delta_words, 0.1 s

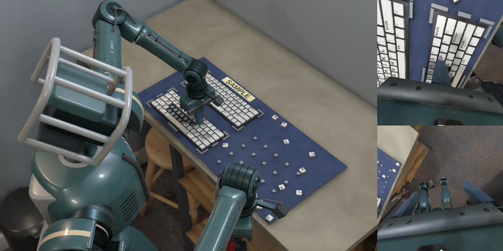R 36 1107 699, 0 100 0, -5 0 -100, 110. L -63 1360 1314, 0 100 0, -79 0 -61, 0. Base. Camera 1395, -5 72 69, 100 7 0

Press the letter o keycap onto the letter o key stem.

R right 0 L down 9 near 1 open 1 B500500500
